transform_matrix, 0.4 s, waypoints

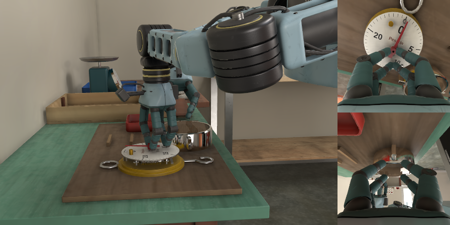R 368 -208 82, -1 62 -79, -100 -2 0, 30, tips 19 -23 131, 19 23 131, -19 23 131, -19 -23 131. L 442 8 62, 0 0 -100, 37 -93 0, 6, tips 19 10 130, 19 -12 130, -19 -6 130, -19 3 130. Base. Camera 472 781 290, -7 -98 -21, -100 7 -2
right matrix: 0.016 -1.000 -0.010 0.368 -0.786 -0.019 0.617 -0.208 -0.617 -0.003 -0.787 0.082; gripper: 0.030; thumb: 0.019 -0.023 0.131; index: 0.019 0.023 0.131; middle: -0.019 0.023 0.131; ring: -0.019 -0.023 0.131
left matrix: 0.930 0.368 -0.003 0.442 0.368 -0.930 0.003 0.008 -0.002 -0.004 -1.000 0.062; gripper: 0.006; thumb: 0.019 0.010 0.130; index: 0.019 -0.012 0.130; middle: -0.019 -0.006 0.130; ring: -0.019 0.003 0.130
base: 0.000 0.000 0.000

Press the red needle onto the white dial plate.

right matrix: 0.017 -1.000 -0.009 0.368 -0.786 -0.019 0.617 -0.208 -0.618 -0.003 -0.787 0.082
left matrix: 0.917 0.397 -0.020 0.441 0.397 -0.918 -0.009 0.008 -0.022 0.000 -1.000 0.054; gripper: 0.000; thumb: 0.019 -0.012 0.118; index: 0.018 0.024 0.105; middle: -0.019 0.027 0.106; ring: -0.019 -0.030 0.103
